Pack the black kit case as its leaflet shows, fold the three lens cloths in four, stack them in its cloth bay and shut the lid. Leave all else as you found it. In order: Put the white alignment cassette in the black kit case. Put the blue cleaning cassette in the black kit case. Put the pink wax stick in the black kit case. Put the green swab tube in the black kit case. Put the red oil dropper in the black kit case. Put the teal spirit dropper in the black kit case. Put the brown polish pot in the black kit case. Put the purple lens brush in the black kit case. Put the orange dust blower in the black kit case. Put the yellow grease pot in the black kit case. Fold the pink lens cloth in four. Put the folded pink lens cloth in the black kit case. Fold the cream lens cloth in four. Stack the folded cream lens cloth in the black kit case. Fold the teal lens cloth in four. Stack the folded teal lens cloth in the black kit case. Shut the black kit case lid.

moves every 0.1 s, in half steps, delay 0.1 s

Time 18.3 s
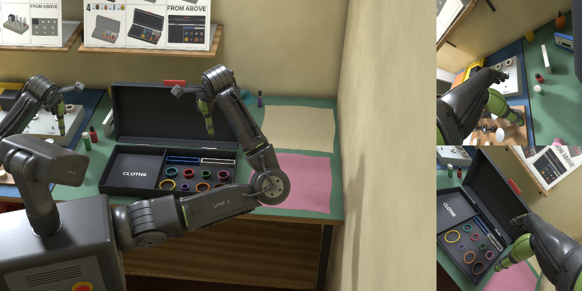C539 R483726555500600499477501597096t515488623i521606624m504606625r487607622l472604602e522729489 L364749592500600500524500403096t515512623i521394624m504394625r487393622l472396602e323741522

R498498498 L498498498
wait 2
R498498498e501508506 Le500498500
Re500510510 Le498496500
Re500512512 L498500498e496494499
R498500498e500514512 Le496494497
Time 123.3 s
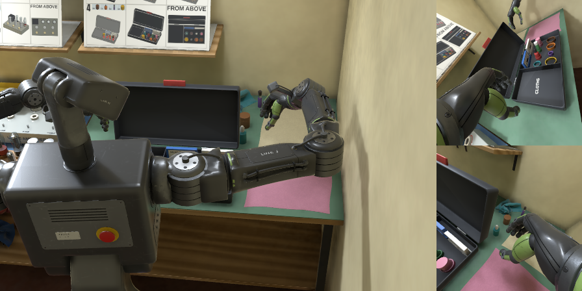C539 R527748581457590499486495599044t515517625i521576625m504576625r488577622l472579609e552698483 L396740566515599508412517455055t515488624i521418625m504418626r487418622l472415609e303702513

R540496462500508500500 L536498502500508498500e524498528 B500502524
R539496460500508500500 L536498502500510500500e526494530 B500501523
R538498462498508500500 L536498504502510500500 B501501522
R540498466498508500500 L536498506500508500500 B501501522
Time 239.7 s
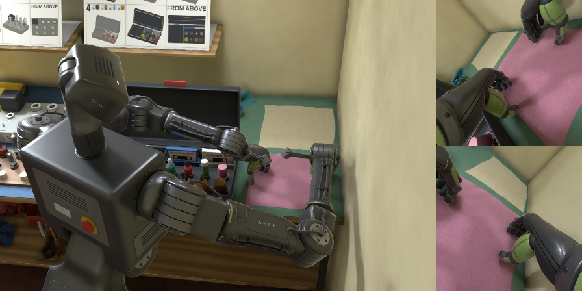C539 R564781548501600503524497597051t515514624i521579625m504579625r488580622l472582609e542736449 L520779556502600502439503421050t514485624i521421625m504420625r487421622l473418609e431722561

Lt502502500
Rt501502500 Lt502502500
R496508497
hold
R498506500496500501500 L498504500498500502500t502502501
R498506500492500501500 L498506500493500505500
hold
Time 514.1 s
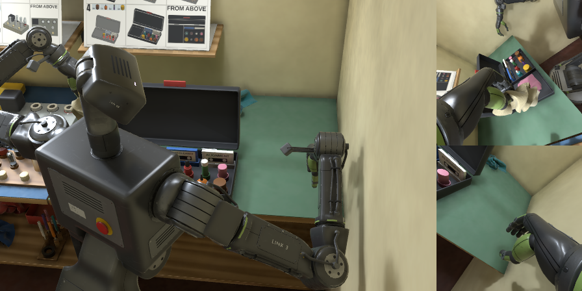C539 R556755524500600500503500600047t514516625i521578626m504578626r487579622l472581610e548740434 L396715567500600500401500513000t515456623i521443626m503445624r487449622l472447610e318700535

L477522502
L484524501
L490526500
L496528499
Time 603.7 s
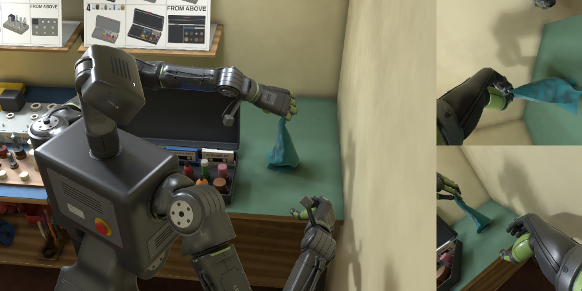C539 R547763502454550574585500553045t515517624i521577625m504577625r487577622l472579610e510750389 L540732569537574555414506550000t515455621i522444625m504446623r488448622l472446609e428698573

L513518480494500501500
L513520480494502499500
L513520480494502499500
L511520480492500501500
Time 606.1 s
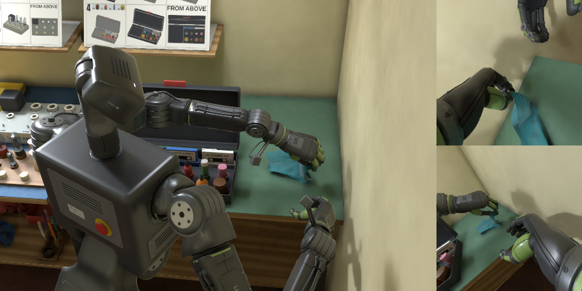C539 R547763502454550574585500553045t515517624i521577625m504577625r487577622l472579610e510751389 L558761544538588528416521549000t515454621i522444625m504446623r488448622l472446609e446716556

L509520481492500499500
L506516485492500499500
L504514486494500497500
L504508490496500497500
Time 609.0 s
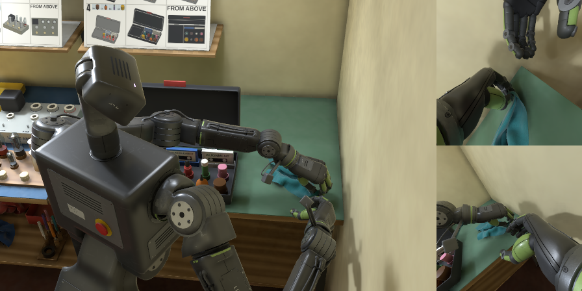C539 R547763502454550574585500553045t515517624i521577625m504577625r487577622l472579610e510750389 L562775531528595514411520541000t515455622i521444625m504445624r488448622l472446609e454723544

L501480496t501515503i500493501m500493502r500492499l501493500
L499470496500496500500t500514501i500491500m500492500r500491500l500492500
L496462497498492502500t500506500i500496500m500497500l500494500
L490456500495488503500t500505500i500495500m500495500r500494500l500493500
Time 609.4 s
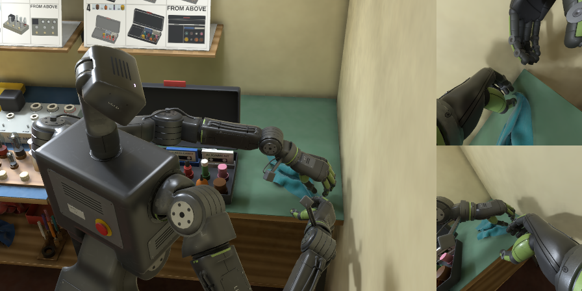C539 R547763502454550574585500553045t515517624i521577625m504577625r487577622l472579610e510750389 L563772530528595514411520540019t515470624i521436626m504436626r488437621l473436609e454721544

L483454503493484503500t500503500i500496500m500496500r500496500l500495500e496470524
L477458506493478505500i500497500m500497500e490470527
L470466509493474507500t500502500i500498500m500498500r500497500l500498500e488472526
L464472510493472509500t500502500
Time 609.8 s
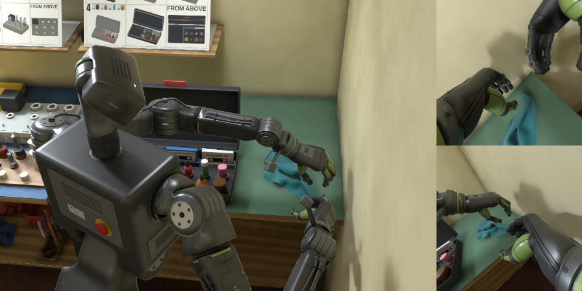C539 R547763502454550574585500553045t515517624i521577625m504577625r487577622l472579610e510751389 L560763531524596513406519528029t515475624i521431625m504431625r488431621l472429609e453715549

L461474514494472509500t500502500i500498500m500498500r500498500l500498500
L461474514493472509500
L461476514493470509500t500502500m500498500r500499500l500498500
L461480514493470509500i500499500r500499500
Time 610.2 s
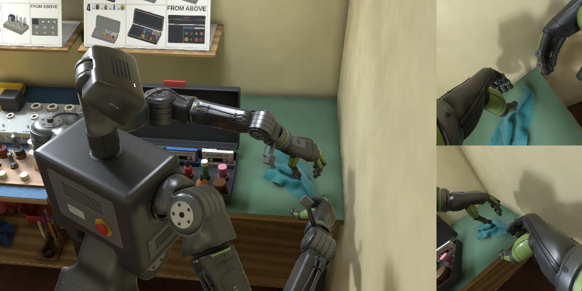C539 R547763502454550574585500553045t515517624i521577625m504577625r487577622l472579610e510750389 L553758534515598513401514507032t515477624i521429625m504429625r488429621l472427609e449711555

L460484512491470509500t500502500i500499500m500499500r500498500l500498500
L458490512491470507500i500499500m500499500l500499500
L455492513491470507500t500502500i500498500m500498500r500498500l500498500
L455494513491470507500r500499500l500499500
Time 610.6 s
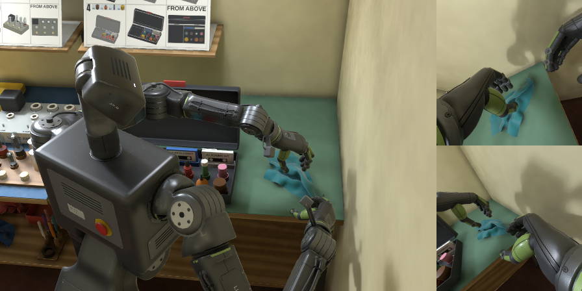C539 R547763502454550574585500553045t515517624i521577625m504577625r487577622l472579610e510750389 L544755536507599509402509483035t515478624i521428625m504428625r488427621l472425609e446710559

L455494513491472507500t500502500r500499500l500499500e483496516
L460496510491474505500i500499500l500499500e486494514
L466496511493478505500
L475496506495484503500
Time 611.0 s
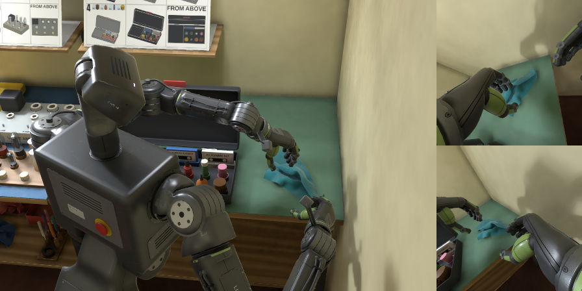C539 R547763502454550573585500553045t515517624i521577625m504577625r487577622l472579610e510750389 L535754539502600503407503462039t515480624i521426625m504426626r487426621l472424609e442709563

L483496503498490502500
L490498500
L496498501500498502500
hold
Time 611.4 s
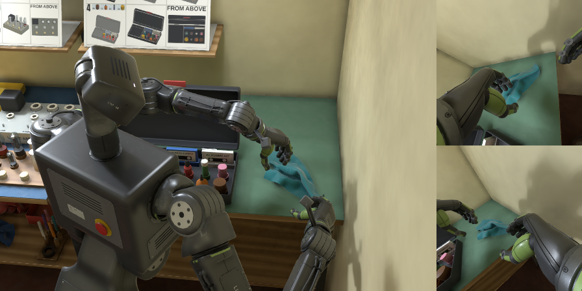C539 R547763502454550574585500553045t515517624i521577625m504577625r487577622l472579610e510751389 L531754540501600500411501455040t515481624i521426625m504426626r487426621l472423609e440709564

hold
R498496502498498498500 L496498499
R497496504495496495500 L495500503500498500500m500499500
R497494508489494492500 L497502508500494500500
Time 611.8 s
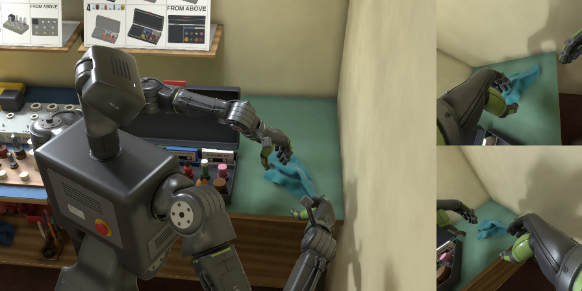C539 R547763502454550573584500554045t515517624i521577625m504577625r487577622l472579610e510750389 L531754540500600500411500454040t515481624i521426625m504426626r487426621l472423609e440709564

R494494509486492488500m500499500 L496504510500490500500
R494492513482488485500 L496504512500488498500
R494490515480486483500t500501500i500499500r500499500l500499500 L494506515500486498500i500499500r500499500l500499500
R494490515478486482500 L493506517500486500500
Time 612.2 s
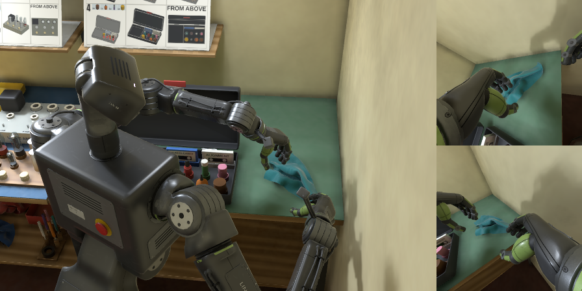C539 R546763504454561564581499559045t515516624i521577625m504577625r487577622l472579610e517747391 L531755542500600500414500448040t515481624i521426625m504425626r487426621l472423609e440709564

R494492515478488482500 L494506515500486500500
R495492517478488482500t500501500m500499500 L494506513500486500500
R495492517479486480500t500501500r500499500l500499500 L494508513500486500500t500501500
R497492516481486481500t500506500i500497500m500499500 L496506515500488500500
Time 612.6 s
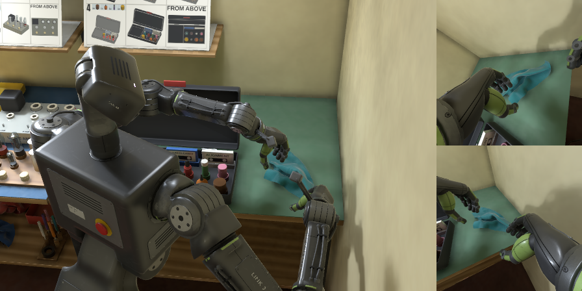C539 R546762507457576549574499567044t515517624i521576625m504576625r487577622l472579610e529741395 L530757546500600500420500440040t515481624i521425625m504425626r487425622l472423609e440711564

R499492516481486481500t500501500i499500500r500499500 L496506515500486500500
R501494518483484481500t500504500i500498500m500498500 L496508515500486500500
R505496519485482479500t500499500m500499500r500499500l501499500 L498512514500486500500
R509498520485482479500t500499500i500499500 L498514514500486498500
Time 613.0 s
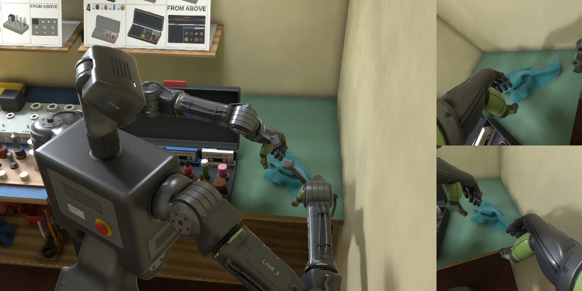C539 R547762510464587533566499575040t515520624i521575625m504575625r487576622l472578610e539733401 L530759549500600500427500432041t514481624i521425625m504425626r487425622l472423609e440712563

R509498520485482479500t500499500r500499500 L498516512500486498500
R509498522485482479500 L500516514502486500500
R509498522487484480500t500501500r500499500l500499500 L500516512502488500500
R507498519489484480500t500501500m500499500 L500516510500488498500e509502491
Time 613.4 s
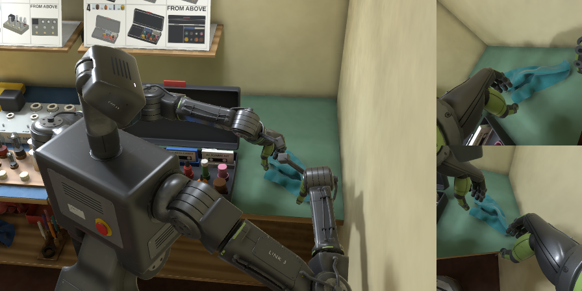C539 R549762514474595518555499584039t515520624i521574625m504574625r487575622l473577610e545732410 L530763552500600500434501425041t514481624i521425625m504425626r487425622l472423609e441714562

R504500515490486484500t501500500 L499514508500490498500
R502498511492490489500t500499500 L499508506500492500500
R501498506495494493500 L497504504
R500498502499498496500 L498500502500498500500
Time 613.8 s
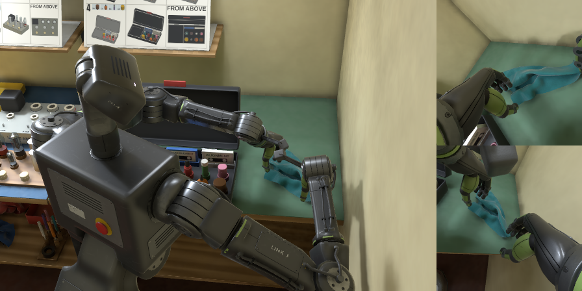C539 R552763517484598508546500589038t515520624i521574625m504573625r487574622l473576610e547733417 L531766554501600501440501420041t514481624i521425625m504425626r487425622l472423609e443714561

R498498500
hold
Rt500501500
L498498500
R497498504500498498500 L498500500
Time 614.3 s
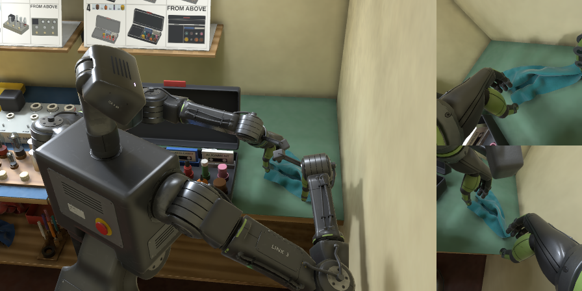C539 R552763517486599507545500589039t515520624i521574625m504573625r487574622l473576610e547733418 L531766555501600501441501419041t514481624i521425625m504425626r487425622l472423609e443715560

R501500508499494496500t500499500m500501500r500501500l500501500 L498502500500498500500
R506502513497490493500 L498504502500496500500
R511504518495486491500t500498500i500501500m500502500 L496506501500496500500m500499500r500499500
R513506522496482489500r500501500l500501500 L495508503500496498500
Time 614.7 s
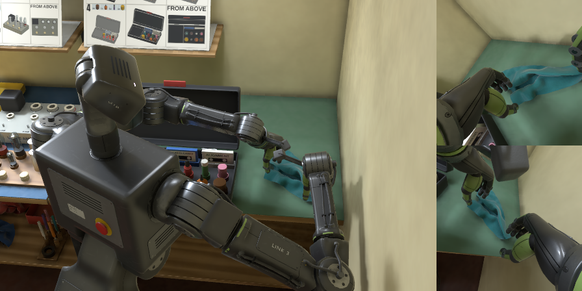C539 R553764519489599505540500592039t515519624i521574625m504574625r487575622l473577610e547734420 L531767555500600501443501418041t514481624i521425625m504425626r487425622l472423609e443715560

R514510525496480487500i500502500r500501500l500501500 L497510504500494498500
R513512522496482489500t500499500m500501500r500501500 L497510504500494500500
R511514520497484491500t500499500r500501500l500501500 L498510502502494500500
R508514515499488492500 L498510502502494500500
